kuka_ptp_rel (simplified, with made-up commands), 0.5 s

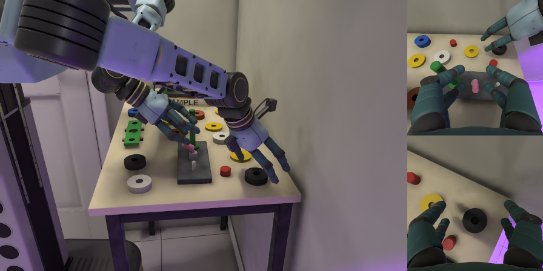R joints 93 41 -119 89 -99 34 -68, 597 -158 46, 42 27 -87, 55 -84 0, 100, tips 18 -58 131, 19 58 131, -19 58 131, -19 -58 131. L joints 96 -15 -118 99 -130 90 41, 427 -93 95, 76 10 -65, 13 -99 0, 36, tips 19 26 131, 19 -26 131, -19 -26 131, -19 25 131. Torso joints 688. Base. Camera 467 -795 424, -1 90 -44, 100 1 0

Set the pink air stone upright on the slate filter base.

R: GRIP(99.7)
L: PTP_REL {A1 -1.88, A2 -1.25, A3 -1.58, A4 -2.34, A5 -0.64, A6 -0.41, A7 0.84}
L: GRIP(35.9)
